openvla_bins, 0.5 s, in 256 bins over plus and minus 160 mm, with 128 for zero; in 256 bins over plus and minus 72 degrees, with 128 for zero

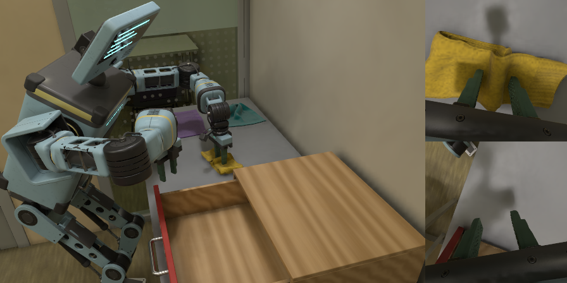R -150 110 1203, 4 86 50, 59 -42 69, 44. L 34 69 1435, 5 86 50, -48 -42 77, 40. Base. Camera 793, -5 -87 -50

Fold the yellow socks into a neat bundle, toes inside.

128 128 128 128 128 128 102 129 128 126 128 128 129 38 128 128 128
